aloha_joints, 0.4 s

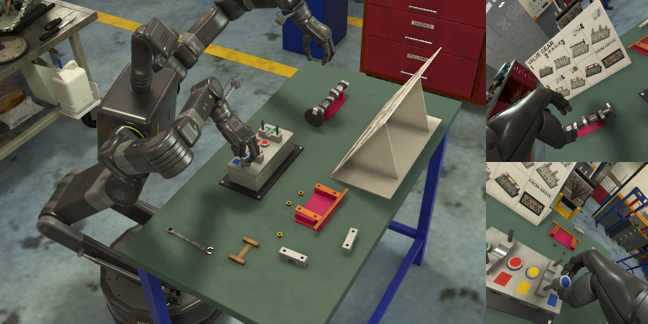R joints 140 32 -97 128 91 -99 117, 410 -105 964, 0 1 -100, 90 -43 -1, 22, tips 15 28 124, 24 64 125, 6 65 125, -10 42 56, -22 42 51. L joints 141 54 -101 90 98 -77 23, 567 284 1062, 0 0 -100, -97 24 0, 35, tips 14 -22 124, 24 -71 125, 7 -72 125, -10 -40 66, -21 -39 60. Torso joints 150. Camera 797 -1372 2119, -22 71 -67, 97 23 -7
[2.462, 0.951, -1.756, 1.572, 1.714, -1.339, 0.402, 0.36, 0.014, -0.022, 0.124, 0.024, -0.071, 0.125, 0.007, -0.072, 0.125, -0.010, -0.040, 0.066, -0.021, -0.039, 0.060, 2.447, 0.551, -1.688, 2.233, 1.590, -1.723, 2.046, 0.23, 0.015, 0.028, 0.124, 0.024, 0.064, 0.125, 0.006, 0.065, 0.125, -0.010, 0.042, 0.056, -0.022, 0.042, 0.051, 0.150]

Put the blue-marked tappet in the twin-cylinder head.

[2.462, 0.951, -1.756, 1.572, 1.714, -1.338, 0.402, 0.36, 0.014, -0.022, 0.124, 0.024, -0.071, 0.125, 0.007, -0.072, 0.126, -0.010, -0.040, 0.065, -0.021, -0.039, 0.060, 2.437, 0.549, -1.694, 2.239, 1.579, -1.718, 2.055, 0.07, 0.016, 0.042, 0.121, 0.023, 0.058, 0.124, 0.005, 0.058, 0.122, -0.010, 0.042, 0.056, -0.021, 0.041, 0.052, 0.150]
